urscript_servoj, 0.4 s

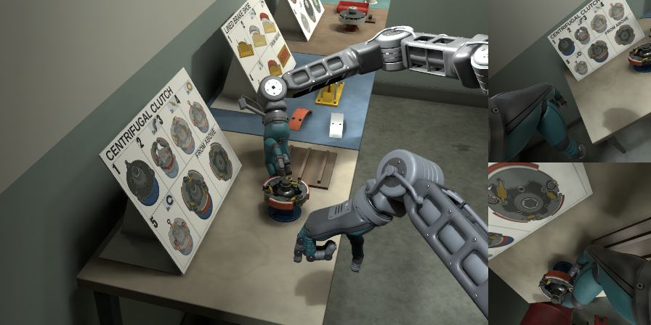R joints 58 69 -72 88 129 -72 89, 497 -274 72, -10 99 -8, 0 -8 -100, 23, tips 15 21 125, 15 75 126, 6 43 74, -10 41 66. L joints 82 54 -79 129 57 -77 60, 469 118 159, 0 0 -100, -95 30 0, 56, tips 15 2 124, 15 -95 126, 6 -43 74, -10 -40 66. Torso joints 288. Base. Camera 656 793 802, -6 -84 -55, -100 7 1
servoj([1.0075, 1.2021, -1.2491, 1.5399, 2.2453, -1.2650, 1.5618]) # right
rq_move(193) # right
set_thumb([0.015, 0.021, 0.125]) # right
set_index([0.015, 0.075, 0.126]) # right
set_middle([0.006, 0.043, 0.074]) # right
set_ring([-0.010, 0.041, 0.066]) # right
servoj([1.4308, 0.9396, -1.3845, 2.2600, 1.0034, -1.3396, 1.0412]) # left
rq_move(107) # left
set_thumb([0.015, 0.002, 0.124]) # left
set_index([0.015, -0.095, 0.126]) # left
set_middle([0.006, -0.043, 0.074]) # left
set_ring([-0.010, -0.040, 0.066]) # left
set_torso([0.288])
set_base([0.000, 0.000, 0.0000])

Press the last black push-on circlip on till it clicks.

servoj([1.0084, 1.2034, -1.2467, 1.5340, 2.2470, -1.2714, 1.5582]) # right
rq_move(201) # right
set_thumb([0.015, 0.021, 0.124]) # right
set_index([0.015, 0.069, 0.125]) # right
servoj([1.4307, 0.9383, -1.3847, 2.2590, 1.0028, -1.3395, 1.0416]) # left
rq_move(106) # left
set_middle([0.006, -0.044, 0.074]) # left
set_base([0.000, 0.000, 0.0002])
